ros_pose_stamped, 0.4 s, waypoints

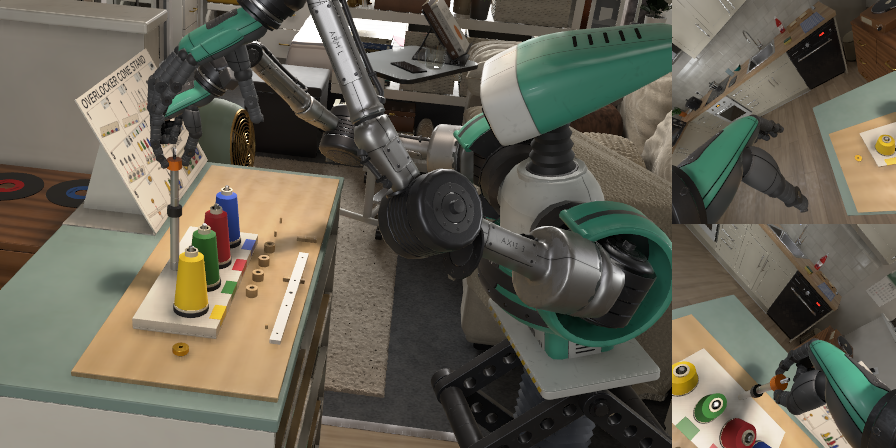R 634 -222 1100, 1 -2 -100, 100 -1 1, 9, tips 12 30 125, 23 62 126, 6 45 70, -10 42 62, -22 41 56. L 585 121 1296, 0 -1 -100, -100 0 0, 96, tips 15 12 123, 21 -106 124, 4 -106 125, -13 -107 122, -28 -104 102. Base. Camera 602 1126 1627, -17 -89 -43, -99 15 8
right_pose: {position: {x: 0.6340, y: -0.2222, z: 1.1004}, orientation: {x: 0.712, y: 0.702, z: -0.002, w: 0.009}}
right_gripper: {position: 0.0086}
right_thumb: {thumb_x: 0.0117, thumb_y: 0.0296, thumb_z: 0.1245}
right_index: {index_x: 0.0228, index_y: 0.0615, index_z: 0.1258}
right_middle: {middle_x: 0.0064, middle_y: 0.0448, middle_z: 0.0697}
right_ring: {ring_x: -0.0096, ring_y: 0.0419, ring_z: 0.0621}
right_little: {little_x: -0.0219, little_y: 0.0409, little_z: 0.0561}
left_pose: {position: {x: 0.5845, y: 0.1206, z: 1.2959}, orientation: {x: 0.707, y: -0.707, z: 0.003, w: 0.001}}
left_gripper: {position: 0.0960}
left_thumb: {thumb_x: 0.0151, thumb_y: 0.0120, thumb_z: 0.1231}
left_index: {index_x: 0.0211, index_y: -0.1057, index_z: 0.1242}
left_middle: {middle_x: 0.0040, middle_y: -0.1062, middle_z: 0.1253}
left_ring: {ring_x: -0.0125, ring_y: -0.1069, ring_z: 0.1215}
left_little: {little_x: -0.0281, little_y: -0.1044, little_z: 0.1022}
base: {forward: 0.0000, left: 0.0000, turn_left: 0.000}

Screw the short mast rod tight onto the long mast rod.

right_pose: {position: {x: 0.6335, y: -0.2222, z: 1.1006}, orientation: {x: 0.712, y: 0.702, z: -0.002, w: 0.009}}
right_gripper: {position: 0.0076}
right_thumb: {thumb_x: 0.0191, thumb_y: 0.0280, thumb_z: 0.1235}
right_index: {index_x: 0.0150, index_y: 0.0637, index_z: 0.1249}
right_middle: {middle_x: 0.0064, middle_y: 0.0448, middle_z: 0.0689}
right_ring: {ring_x: -0.0097, ring_y: 0.0419, ring_z: 0.0617}
right_little: {little_x: -0.0217, little_y: 0.0409, little_z: 0.0561}
left_pose: {position: {x: 0.5840, y: 0.1205, z: 1.2962}, orientation: {x: 0.707, y: -0.707, z: 0.003, w: 0.001}}
base: {forward: 0.0001, left: 0.0000, turn_left: 0.000}
